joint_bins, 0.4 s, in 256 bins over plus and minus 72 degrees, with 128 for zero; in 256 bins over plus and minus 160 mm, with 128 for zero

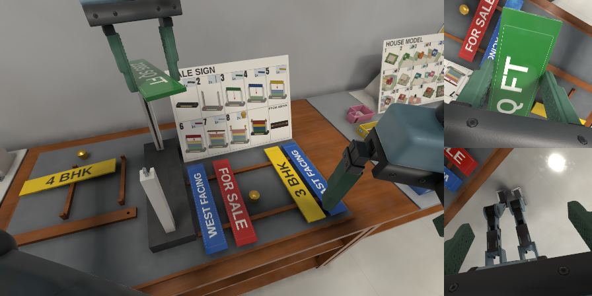R joints 118 32 -58 126 -68 115 -81, 342 -132 344, 0 1 -100, 0 -100 -1, 110. L joints 157 41 -106 96 -47 97 99, 442 193 412, -16 -14 -98, -70 71 1, 54. Torso joints 412. Base. Head 15 46. Camera 190 19 559, 67 18 -72, 26 -97 0

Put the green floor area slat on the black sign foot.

128 129 128 128 128 128 127 255 128 127 128 128 128 128 128 102 128 109 163 149 128 128
